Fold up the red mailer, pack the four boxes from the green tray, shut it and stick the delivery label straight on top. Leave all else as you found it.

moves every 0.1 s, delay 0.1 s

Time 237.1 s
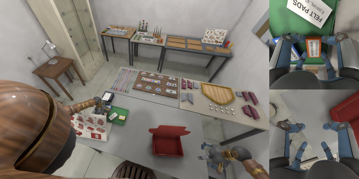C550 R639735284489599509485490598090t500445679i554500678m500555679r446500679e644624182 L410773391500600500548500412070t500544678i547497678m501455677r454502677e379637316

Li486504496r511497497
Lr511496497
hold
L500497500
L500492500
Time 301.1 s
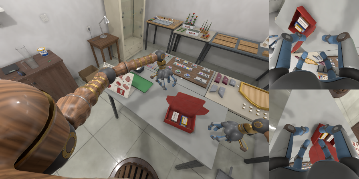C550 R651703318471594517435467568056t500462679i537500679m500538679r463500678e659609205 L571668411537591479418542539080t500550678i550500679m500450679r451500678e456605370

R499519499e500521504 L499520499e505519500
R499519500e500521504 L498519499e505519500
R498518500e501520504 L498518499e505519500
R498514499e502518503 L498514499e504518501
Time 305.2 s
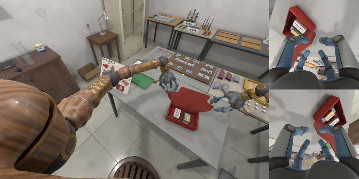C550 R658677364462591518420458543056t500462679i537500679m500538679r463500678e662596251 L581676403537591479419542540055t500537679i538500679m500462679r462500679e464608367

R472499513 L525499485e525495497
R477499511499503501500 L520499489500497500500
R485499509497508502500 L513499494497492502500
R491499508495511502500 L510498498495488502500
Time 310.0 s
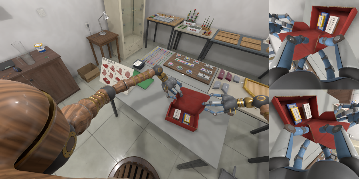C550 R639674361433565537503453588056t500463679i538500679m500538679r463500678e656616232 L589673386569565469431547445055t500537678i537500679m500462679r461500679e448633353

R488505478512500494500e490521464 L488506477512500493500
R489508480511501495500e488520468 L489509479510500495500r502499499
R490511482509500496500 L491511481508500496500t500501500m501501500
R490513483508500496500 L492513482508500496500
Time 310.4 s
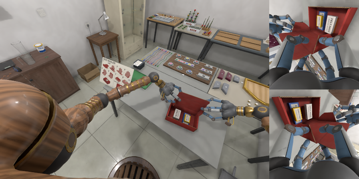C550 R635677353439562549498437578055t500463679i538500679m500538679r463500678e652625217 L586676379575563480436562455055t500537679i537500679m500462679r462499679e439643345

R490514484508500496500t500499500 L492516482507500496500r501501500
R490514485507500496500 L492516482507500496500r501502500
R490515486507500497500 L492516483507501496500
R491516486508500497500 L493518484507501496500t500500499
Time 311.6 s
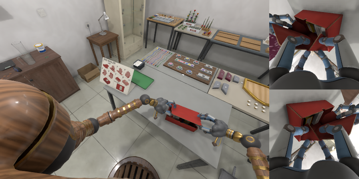C550 R629697340450552569485416552057t500461679i538500679m500538679r463500679e627647194 L578697365586550499451585482046t500535677i531500676m500469676r465500677e426662314

Rt500502499 L484502504494508492500i502500501m500498501r502500500
Rr500499500 L478499507495507492500i503500501m500497501
R497500499 L473497509497505494500t500504502i507500502m500493502r495500502
L470497509499502498500t500503502m500494502e486498498
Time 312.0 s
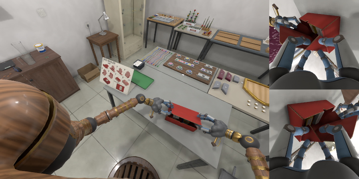C550 R628698340449552569485416552055t500463678i538500679m500538679r462499679e627647194 L571697367591540487459589480048t500535677i532500677m500467677r467500677e422661314

Rr500501499 L468497511501499502500t500502501e481495499
Rm500499500 L473498510501497503500e482495499
Rt500500501r500501500 L483498506501498503500e489496500
Rt500499501 L491499503e496498502
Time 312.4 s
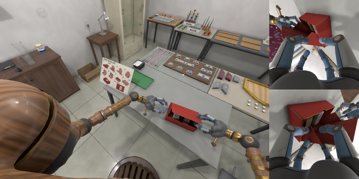C550 R628698340449552568485416552056t500463678i538500679m500539679r462500678e628647195 L559696371590542490457588480056t500538679i537500678m500462679r463500679e415660313

Rm501498500 Le499499502
hold
hold
Rm500497499
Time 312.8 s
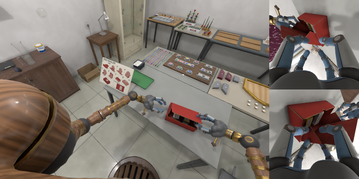C550 R628698340449552568485416552057t500462679i538500679m500539679r462500679e628647195 L558696372590543490456588481056t500538679i537500678m500462679r463500679e414660313

L500489494501499502500t500506500i506500500m500494500r494500500
L503471486503497505500t500511500i512500500m500489500r488500500
L506458479504496508500t500516500i517500500m500484500r484500500
Rm501497499 L507452476504495509500t500517500i518500500m500482500r482500500
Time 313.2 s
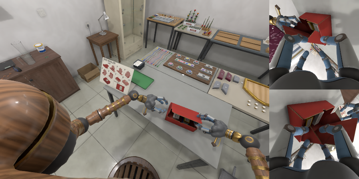C550 R628698340449552568485416552057t500462679i538500679m500539679r462500679e628647194 L560686367587549495451585482077t500549679i547500678m500452679r452500679e411658314

L510453477505494511500t500517500i518500500m500482500r482500500
Rt500501499m501496499 L516458480506493513500t500517500i518500500m500482500r482500500e525500517
L519468484506493514500t500515500i516500500m500484500r484500500e539503516
L519479489506493513500
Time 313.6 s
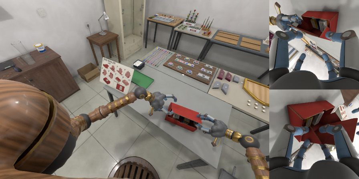C550 R628698340449552568485416552057t500462679i538500679m500539679r462500679e628647195 L566668359575565508437575483120t500570679i569500679m500431679r431500679e420657321

L518486492506493512500
L518491494506493511500e534483537
L519493495506493511500e533471548
L521495496506493512500e539461552
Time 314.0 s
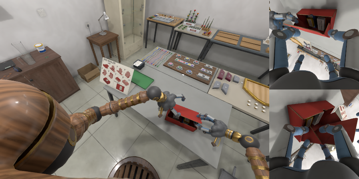C550 R628698340449552568485416552057t500462679i538500679m500539679r462500679e628647195 L573664357563575520427566482129t500575679i574500678m500426679r426500679e431653331

Rt500502500m500495498 L523496497506493513500e547455551
L524498497507493514500e555451546
L525498497507493515500e562454534
R499499498 L527498498507492515500e567464517
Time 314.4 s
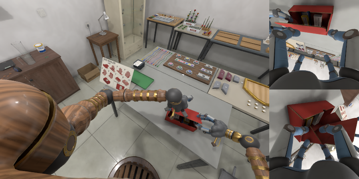C550 R628698340449552568485416552057t500462679i538500679m500538679r462500679e627647194 L584664356540585535415549479129t500575679i574500678m500425679r426500679e458629356

R499499492502498503500 L527499498507492515500e569472504
R501500486504495506500t500502499 L523502495507493514500e561479496
R508499485504493508500t500502499 L512511490505495509500e540491491
R514498486504493509500 L502516488503497505500
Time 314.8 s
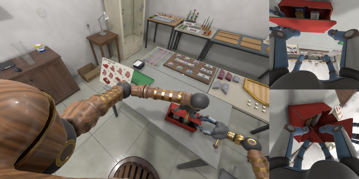C550 R629698335441545567489413548055t500463679i538500679m500538679r462500679e626648195 L593666354518587546410534473129t500575679i574500678m500425679r426500679e483621355

R517497486504494507500t500500499 L496512491502498502500
R522497484t500499500 L496507494502499499500
R529496480499501498500m501500500e511490494 L495506494502499499500
R529490482497504495500t500499501m500503501e513486488 L495507492503499499500
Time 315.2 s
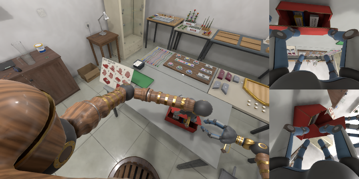C550 R639696328436540566491411545052t500463678i538500679m500534677r462500679e629646195 L592670351516585550410533472129t500574679i574500678m500425679r426500679e484623353

R515474495496503495500e516483491 L495507491504499498500
R500460512495501496500e522479501 L494509490504498498500
R493458527492500496500e530474513 L493511491504498498500t500502500
R492466536489500495500e536470526 L493512491505498499500
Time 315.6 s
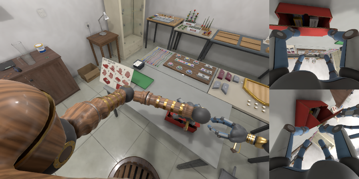C550 R643683332441550563486416553055t500462679i538500679m500537678r462500679e638636195 L591674348517582555411537472128t500574679i574500678m500425679r426500679e484626352

R490482544487500493500e538468540 L493512491505497498500
R490497549486500492500e535469553 L494512490505497498500
R489507551486500492500e528472561 L494512490504498498500t500502500
R489512550487500492500e520474565 L494513491504498498500
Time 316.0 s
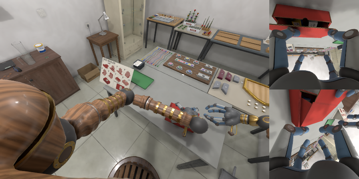C550 R639681352446568549478432570055t500462679i538500679m500537678r462500679e653622216 L588680344517577562413541472129t500574679i574500678m500425679r426500679e484629348

R489514548487500492500e513475569 L494512492504498498500t500502500
R490514546487501492500e507475571 L495512492504498498500t500503500
R490515545487501492500 L495512492504498497500
R490518543487501492500 L495512493504498497500
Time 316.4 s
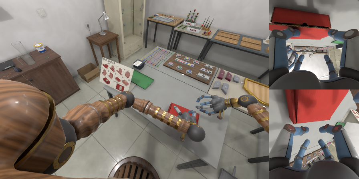C550 R635688373454582534471450582055t500462679i538500679m500537678r462500679e656611247 L587685341517572567416546472130t500575679i574500678m500425679r426500679e484633345

R491525540488500492500 L495513493504498498500
R492533535490500493500 L496512494504497498500
R495542524493501495500e471504554 L496511494504498498500t500499500
R497548513496501496500 L496510495504498498500t500498500i502501501e499510491
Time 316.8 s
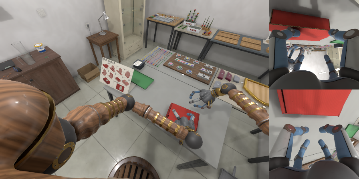C550 R632702388462590520467467588055t500462679i538500679m500537678r462500679e647609274 L585691338517568572418550472131t500577679i573499678m500425679r426500679e485636341

R499542504498500497500 L497508496503499498500i502502501e499509492
R499533499 L498505497502499499500e500505495
R500522497 L498502498i502502500
R499512497 L498501498
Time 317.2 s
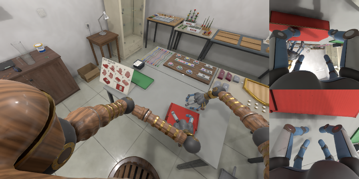C550 R632717390463591518466469589055t500462679i538500679m500537678r462500679e639614281 L585693338517565574420553472130t500575679i574499679m500425679r426500679e484639339

R499505498 Li503502500
hold
L499500500
Li503502500
Li503502500
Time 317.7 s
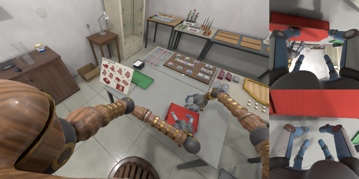C550 R632719390464591518466469589055t500462679i538500679m500537678r462500679e638615281 L585694338517565574420553472130t500575679i574500679m500425679r426500679e484639339

hold
R499500497500501500500 L497502499500501499500
R498502492500502500500 L495508497500502497500
R497504489500502500500 L493514497500503495500i503501500
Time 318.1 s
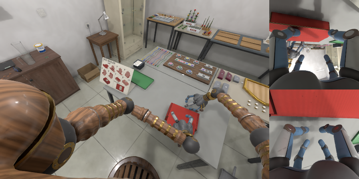C550 R632720388464591519468469589055t500462679i538500679m500537678r462500679e639616279 L584696337519565574421554473130t500575679i575500679m500425679r426500679e482640339

R497504489500502500500 L494517499499502494500
R497502492 L496518502497502494500
R499500496 L498519504497503494500e484503504
L499519507498504494500i506505500e485500505
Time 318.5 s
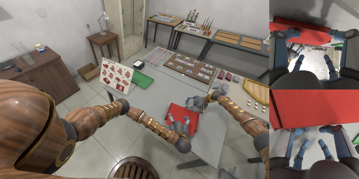C550 R632721386464591519469469590055t500462679i538500679m500537678r462500679e641617276 L583703338529565571425561474130t500575679i571497678m500425679r426500679e474643340

L500518509498504495500i508506501e487500505
R498499499 L502517511498506495500i509507501
L504516514496511494500i509507501
L503506514495511494500i508505500
